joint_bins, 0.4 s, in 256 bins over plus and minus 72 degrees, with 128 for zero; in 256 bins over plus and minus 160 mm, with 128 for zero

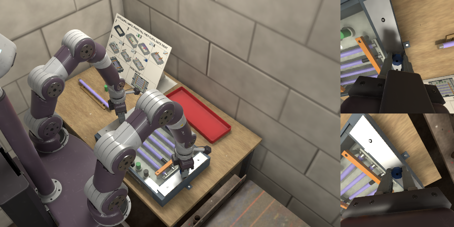R joints 1 21 32 107 0 20 -155, 393 -193 81, 0 0 -100, -45 -89 0, 27. L joints 2 22 30 109 0 18 151, 386 203 79, 0 0 -100, 45 89 0, 27. Torso joints 765. Base. Camera -128 -682 1241, 45 48 -75, 73 -68 -1

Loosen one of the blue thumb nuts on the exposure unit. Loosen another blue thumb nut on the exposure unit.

128 128 128 128 128 128 113 105 128 128 128 128 128 128 143 105 128 128 128 128
